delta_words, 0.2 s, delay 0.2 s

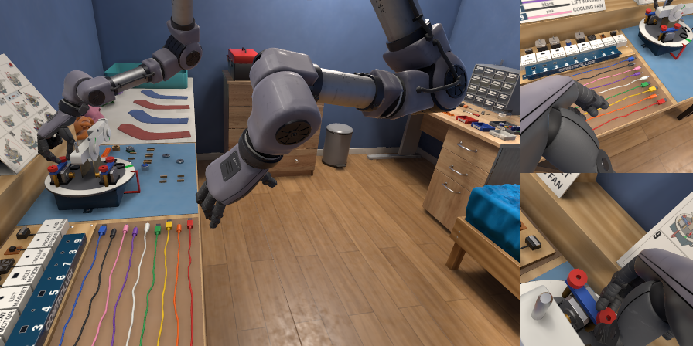R -564 429 859, 8 100 0, -87 7 -49, 14, tips 11 31 123, 21 57 124, 5 64 125, -12 41 59, -27 37 54. L -20 300 498, 22 81 55, 94 -32 9, 96, tips 15 12 123, 26 -105 124, 5 -106 125, -16 -106 122, -40 -102 103. Base. Camera 568, 2 46 89, 100 -5 0

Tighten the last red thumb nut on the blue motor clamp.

R left 3 tipaway 6 cw 50 tipleft 1 close 14t507512497i500498500m500487495r500502497l500501497 L left 1 B500500500
